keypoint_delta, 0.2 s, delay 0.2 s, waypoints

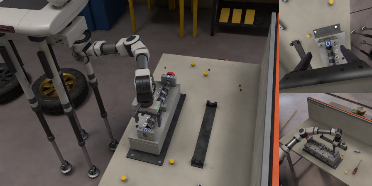R -66 955 840, 0 100 0, -94 0 34, 94. Base. Camera 1997, -7 68 73, 99 11 0

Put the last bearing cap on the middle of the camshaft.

R500503499500499499500499499 B558445501
